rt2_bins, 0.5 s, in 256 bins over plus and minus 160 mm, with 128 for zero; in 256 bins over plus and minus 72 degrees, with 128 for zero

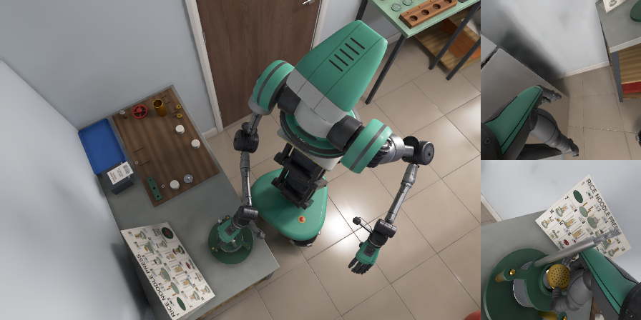R 525 -31 141, -2 -19 -98, 99 -10 0, 31, tips 16 16 108, 16 78 109, 6 45 63, -10 43 56, -22 42 51. L 226 441 121, -1 -1 -100, -98 -18 2, 96, tips 15 12 123, 21 -101 126, 4 -106 126, -13 -107 122, -28 -104 102. Base. Camera 629 234 1609, -26 -29 -92, -66 75 -5

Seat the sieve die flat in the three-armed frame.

0 126 132 124 128 128 128 214 128 128 128 128 128 128 128 128 128 128 128 128 128 128 128 128 128 128 128 128 128 0 128 128 128 128 128 128 128 128 128 128 128 128 128 128 128 128 128 128
